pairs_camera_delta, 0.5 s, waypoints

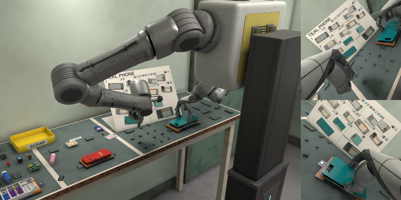R 178 94 1530, -2 93 37, -63 -30 72, 56, tips 13 16 134, 26 87 136, 7 90 136, -11 46 61. L -55 114 1333, -1 93 37, 25 36 -90, 0, tips 23 -48 87, 19 -52 135, 6 -47 80, -11 -43 72. Base. Camera 697, 2 -93 -37

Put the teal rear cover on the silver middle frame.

R: position x=+0 y=+4 z=+0 rotation rx=+0.0 ry=-0.7 rz=+0.2 grip=-15 thumb thumb_x=+1 thumb_y=+8 thumb_z=-1 index index_x=-1 index_y=-3 index_z=+0 middle middle_x=+0 middle_y=-4 middle_z=-1 ring ring_x=+0 ring_y=+0 ring_z=+0 | L: position x=+0 y=+0 z=+0 rotation rx=-0.1 ry=+0.0 rz=+0.0 thumb thumb_x=+0 thumb_y=+0 thumb_z=+1 index index_x=+0 index_y=-1 index_z=+0 middle middle_x=+0 middle_y=+0 middle_z=+0 ring ring_x=+0 ring_y=+0 ring_z=+0 | base forward=+0 left=+0 turn_left=+0.0
